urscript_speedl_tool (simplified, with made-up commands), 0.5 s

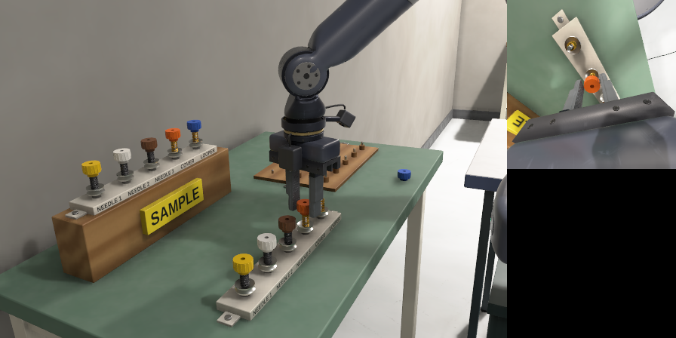R 67 345 747, -1 100 0, 72 1 -69, 33. Base. Camera 410, -2 35 94, 100 5 0

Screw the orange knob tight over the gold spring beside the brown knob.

speedl(in_tool([0.001, 0.001, 0.000, 0.00, -0.01, -2.09]), a=5)
rq_move(178)
set_base([0.000, 0.000, 0.000])
